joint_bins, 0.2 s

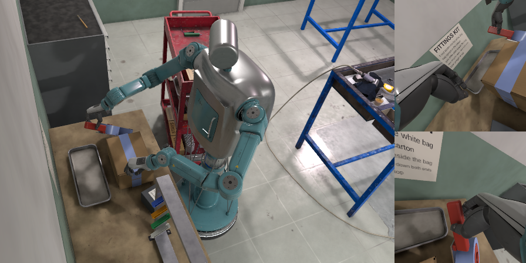R joints 37 31 -31 93 11 -84 82, 578 -294 176, 20 21 -96, 65 -76 -3, 17, tips 17 31 124, 23 64 126, 6 61 124. L joints 69 42 -78 107 44 -48 43, 521 91 231, 10 -16 -98, -84 51 -17, 4, tips 15 -37 124, 22 -56 125, 4 -56 125. Torso joints 376. Base. Camera 854 954 1526, -40 -55 -73, -86 49 11

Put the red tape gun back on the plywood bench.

135 117 131 97 115 132 144 4 128 128 128 128 128 128 128 128 128 128 128 128 128 128 128 128 11 128 128 128 128 128 128 128 128 128 128 128 128 128
